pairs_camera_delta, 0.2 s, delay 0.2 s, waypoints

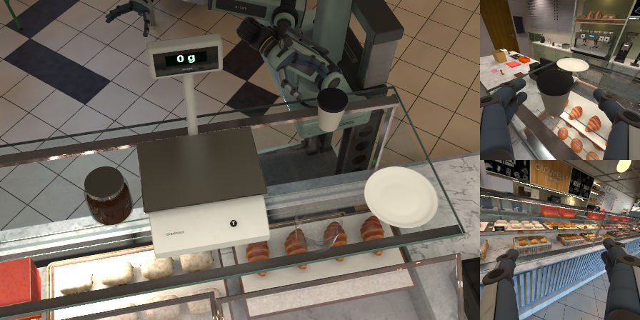R -411 -491 2195, -36 79 -50, -92 -40 3, 126, tips 0 -75 146, 12 74 147, -12 74 147. L 204 -223 1735, 72 67 -18, -66 60 -44, 104, tips 0 61 145, 12 -60 147, -12 -60 147. Camera 2711, 0 -60 -80

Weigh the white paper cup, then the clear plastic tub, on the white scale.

R: position x=+0 y=+0 z=+0 | L: position x=+7 y=+0 z=-2 rotation rx=-0.5 ry=-0.7 rz=-1.2 grip=-1 thumb thumb_x=+0 thumb_y=+0 thumb_z=+0 index index_x=+0 index_y=+0 index_z=+0 middle middle_x=+0 middle_y=+0 middle_z=+0
